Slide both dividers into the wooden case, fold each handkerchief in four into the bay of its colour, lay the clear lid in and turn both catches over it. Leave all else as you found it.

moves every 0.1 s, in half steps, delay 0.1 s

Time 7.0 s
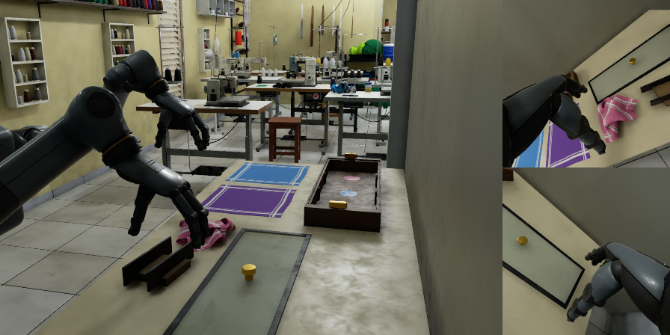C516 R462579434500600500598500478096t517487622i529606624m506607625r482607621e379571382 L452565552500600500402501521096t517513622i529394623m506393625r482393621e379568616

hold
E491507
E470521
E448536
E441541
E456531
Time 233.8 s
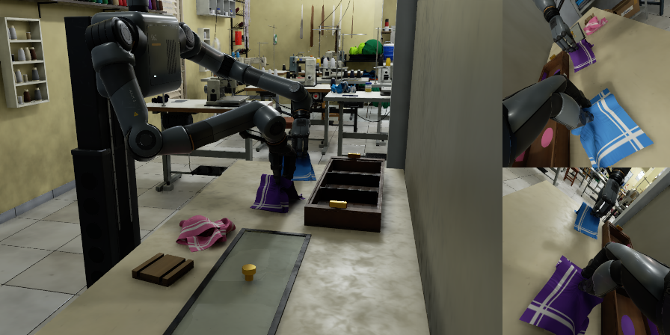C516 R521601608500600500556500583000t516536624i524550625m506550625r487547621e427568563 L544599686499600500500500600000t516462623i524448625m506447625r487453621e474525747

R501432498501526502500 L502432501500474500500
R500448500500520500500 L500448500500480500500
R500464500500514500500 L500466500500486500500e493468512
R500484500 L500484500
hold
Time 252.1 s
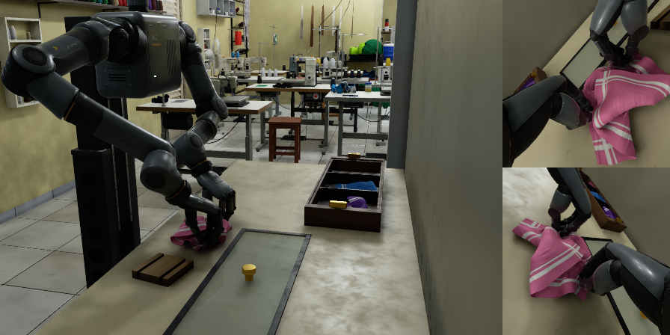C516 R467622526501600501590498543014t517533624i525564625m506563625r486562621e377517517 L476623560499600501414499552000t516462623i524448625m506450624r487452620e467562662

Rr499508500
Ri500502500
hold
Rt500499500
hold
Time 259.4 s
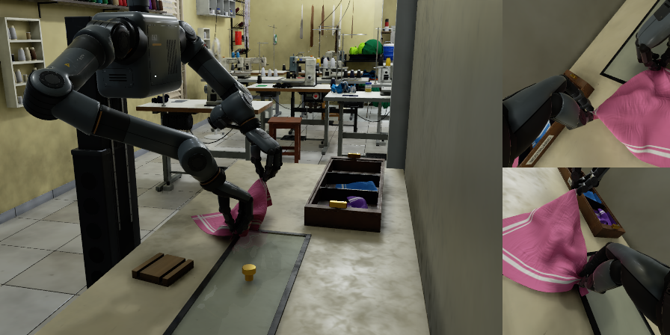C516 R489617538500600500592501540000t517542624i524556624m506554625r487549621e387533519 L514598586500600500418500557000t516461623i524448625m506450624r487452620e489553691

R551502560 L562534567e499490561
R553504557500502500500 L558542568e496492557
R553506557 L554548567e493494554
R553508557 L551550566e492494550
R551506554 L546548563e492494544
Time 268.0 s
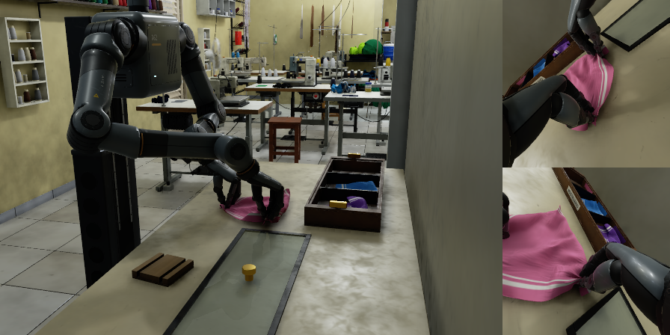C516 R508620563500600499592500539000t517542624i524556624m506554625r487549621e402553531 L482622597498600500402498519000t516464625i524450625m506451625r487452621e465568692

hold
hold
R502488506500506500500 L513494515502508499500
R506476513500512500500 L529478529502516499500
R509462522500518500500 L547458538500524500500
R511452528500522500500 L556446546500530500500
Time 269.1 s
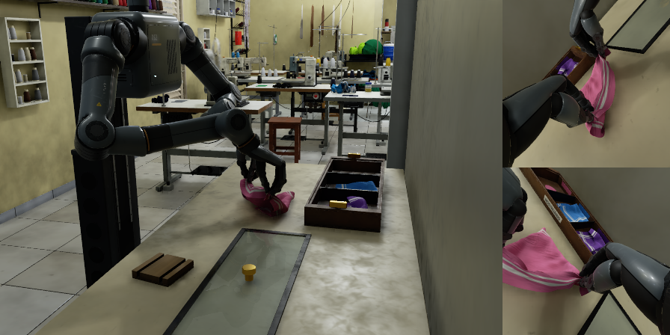C516 R512602574500600500599500512000t517542624i524556624m506554625r487549621e405561541 L502603615500600501418499557000t516462625i524448625m506451625r487452621e482549721

R523450541500518500500 L564446554500526500500
R529452548500518500500 L567450555500524500500e522412560
R533454553500516500500 L567452557500522500500
R538456558500512500500 L570454560501518502500
R541456561500510500500 L568456561501516502500
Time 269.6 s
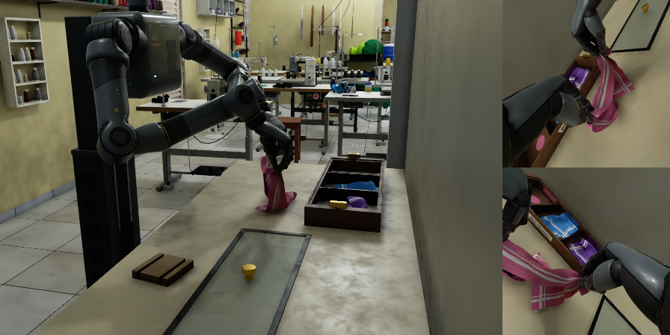C516 R521587588500600500600500494000t517542624i524556624m506554625r487549621e420565550 L522587631500600501435500576000t516462625i524448625m506450626r487452621e486525737

R542456563500510500500 L568456559500514500500
R544454562500510500500 L570456560500514500500
R542456563500510500500 L568456561500514500500
R542456563500510500500 L570456560500516500500
R542456565500510500500e575468536 L570456559501516502500
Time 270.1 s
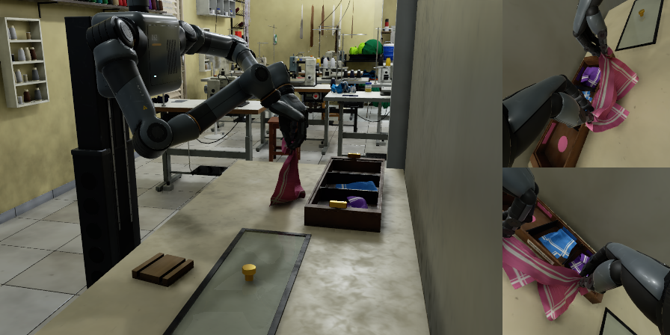C516 R533575605500600500599500484000t517542624i524556624m506554625r487549621e440562563 L541574648501600501447500585000t516462625i524448625m506450626r487452621e485505744

R542454565500510500500e581450513 L568456559501514502500
R540458557500510500500e578442502 L562460554500514500500
R535464548502508499500e566444503 L554466547500514500500
R523474535502506499500e545458503 L537476533502510501500
R513484521e526474503 L520484519502506501500
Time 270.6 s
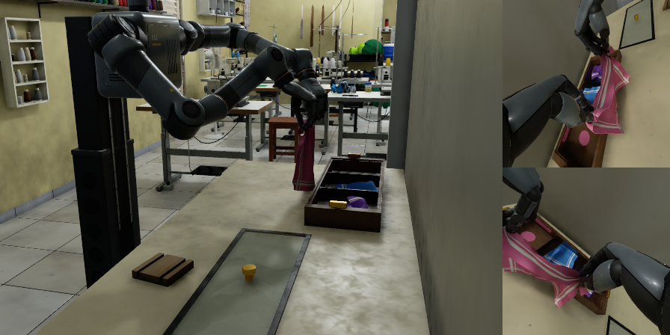C516 R543565619500600500597500476000t517542624i524556624m506554625r487549621e459549565 L557564661500600501458500591000t516462625i524448625m506450626r487452621e485498744

R505492509e511490501 L509492508
Re504498499
hold
hold
hold
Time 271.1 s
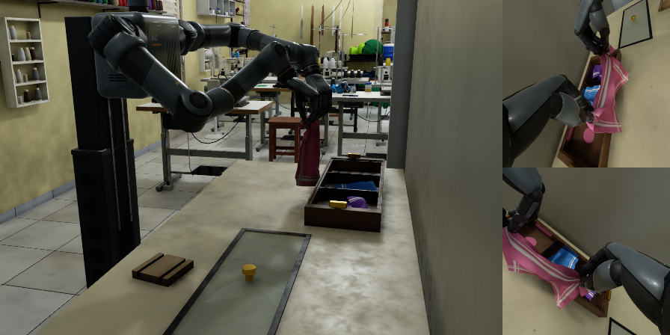C516 R543564620500600500597500476000t517542624i524556624m506554625r487549621e460547565 L558563662500600501459499591000t516462625i524448625m506450626r487452621e486498743

hold
R487514504e495500489 L484516503
R471532509500502500500e485510486 L469532507
R456548513 L456546513
R446558516 L445558519498500499500
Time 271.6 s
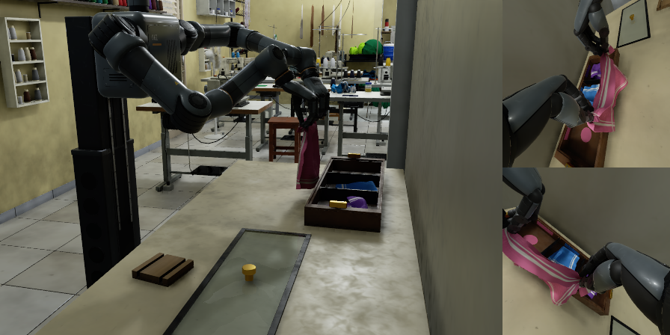C516 R538571622500600500597500475000t517542624i524556624m506554625r487549621e457550563 L552570664500600501459499591000t516462625i524448625m506450626r487452621e483498746

R441564518 L439564518
R441566518 L439566518
R441568518 L439566518
R441568520500500500500 L439568518
R443566519e463522494 L439566518
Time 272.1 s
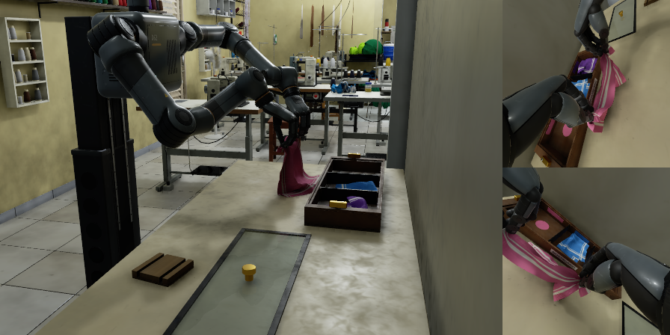C516 R521589627500600500597500475000t517542624i524556624m506554625r487549621e445559562 L536588669501600500459500591000t516462625i524448625m506450626r487452621e475499751

R441566518e465518494 L437566519
R441566518 L439564518
R441568520500500500500 L438566516
R443568519 L438566516
R444564517 L443562517
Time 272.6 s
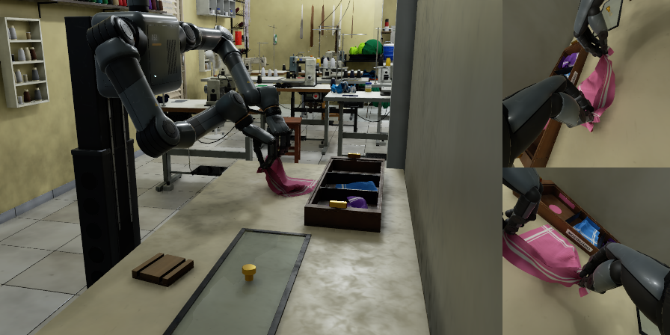C516 R507605632500600500597500475000t517542624i524556624m506554625r487549621e434565561 L520604673500600501459500591000t516462625i524448625m506450626r487452621e469505754

R448554515 L448552515
R454542514e480508502 L454542514
R456534513e482506501 L454536514
R456530513e480508504 L454530514
R456526513e479508506 L455526511
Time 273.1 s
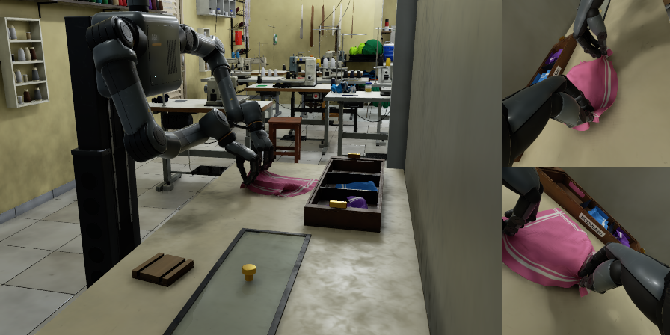C516 R493618636500600500597500475000t517542624i524556624m506554625r487549621e427568562 L507617678501600501459499591000t516462625i524448625m506450626r487452621e459513757

R462520511e483508505 L462520511
R477514507 L477512507
R494504502 L492504502
R500500500500500500500
L502500499501500502500
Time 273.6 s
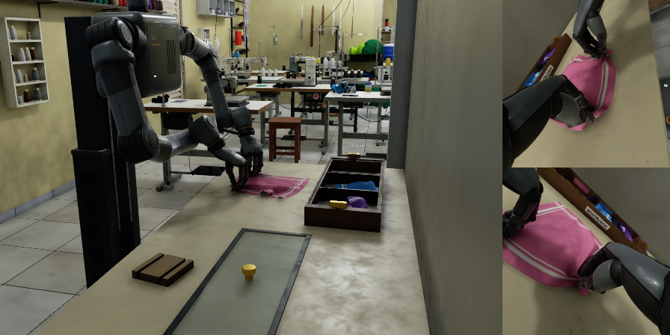C516 R486622638500600500597500475000t517542624i524556624m506554625r487549621e424569562 L500621680501600501459500591000t516462625i524448625m506450626r487452621e455515758

L500500500
hold
hold
hold
Rt502517493i499493497m500494497r500501500 Lt503479493i499511496m500506497r500499500
Rt501505497i500500499m500501498r499508500 Lt502492496i500501498m500497498r499492500
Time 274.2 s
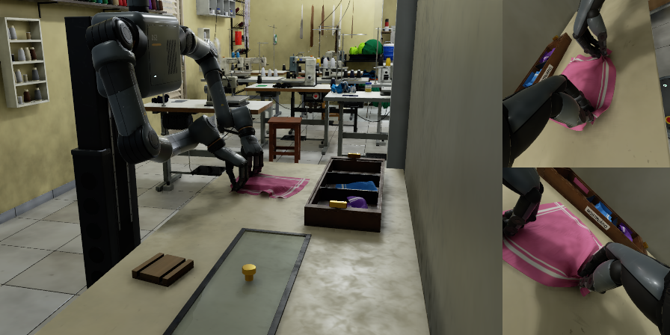C516 R486622638500600500597500475000t517542624i524556624m506554625r487549621e424569562 L500621680500600501459499591000t516462625i524448625m506450626r487452621e455515758

Rt500491499i501507500m500509499r499515500 Lt501506499i501491500m500488500r499485500
Rt500486500i501510501m500511500r499512500 Lt501511499i501486500m500485499r499484500
Rt500484501i501509501m500511501r499509500 Lt501513500i501485500m500487500
Rt500491501m500505501r500505500 Lt500508500i501492500
Rt500497500i500501500m500501500 Lt500502500i500498499m500498500r500498500
